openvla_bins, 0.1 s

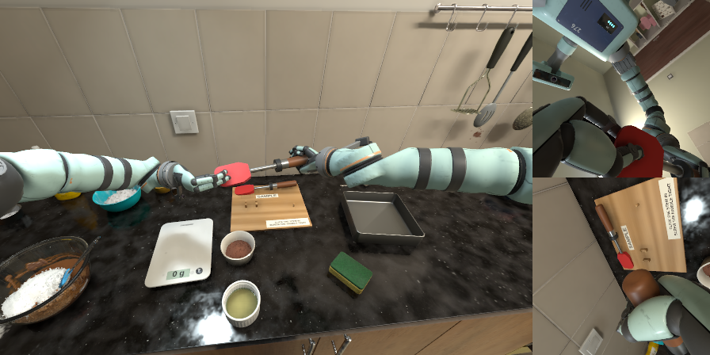R 67 -81 546, -55 -69 47, -24 67 71, 0, tips 10 53 91, 18 34 60, 4 32 58. L -94 -4 481, 95 -22 22, -28 -30 91, 0, tips 20 -33 103, 17 -46 105, 5 -37 101. Base. Head -6 33. Camera 567, 0 -81 -59

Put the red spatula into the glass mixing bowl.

128 128 128 128 128 127 0 128 128 128 128 128 128 128 128 128 128 128 128 129 128 128 0 128 128 128 128 128 127 129 126 129 128 128 128 128 128
